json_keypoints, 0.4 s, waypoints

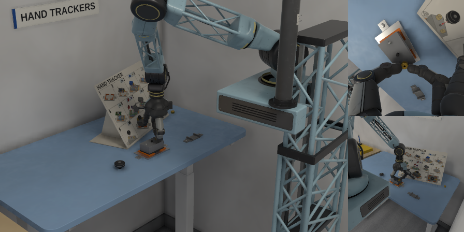R 552 115 907, 0 0 -100, 80 -60 0, 11, tips 0 -21 159, 30 124 157, 0 13 161, -30 125 157. Base. Camera -758 1565 1791, 60 -71 -38, -77 -64 0
{"arm": {"points": [552.6, 114.3, 1027.3, 539.8, 124.1, 907.3, 564.9, 105.5, 907.2], "thumb": [0.0, -21.5, 158.6], "index": [30.3, 124.2, 157.2], "middle": [0.0, 13.1, 160.6], "ring": [-30.3, 124.8, 156.9]}, "base": [0.0, 0.0, 0.000]}

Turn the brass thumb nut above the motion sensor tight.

{"arm": {"points": [551.8, 113.8, 1025.7, 549.3, 124.2, 905.8, 554.5, 104.9, 905.7], "thumb": [0.0, -3.5, 149.3], "index": [30.3, 112.2, 166.7], "middle": [0.0, -9.1, 146.2], "ring": [-30.3, 113.1, 166.1]}}
